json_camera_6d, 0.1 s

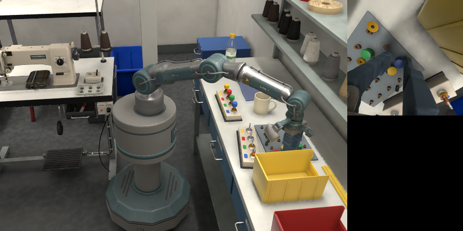R 481 153 1524, -1 83 56, -83 31 -47, 32. Camera 1025, 0 -83 -56
{"arm": {"position": [0.481, 0.153, 1.524], "rotation": [0.563, 0.465, -0.683, -0.827, 0.310, -0.470], "gripper": 0.032}}

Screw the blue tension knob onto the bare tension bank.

{"arm": {"position": [0.481, 0.160, 1.528], "rotation": [0.563, 0.465, -0.683, -0.827, 0.310, -0.470], "gripper": 0.032}}
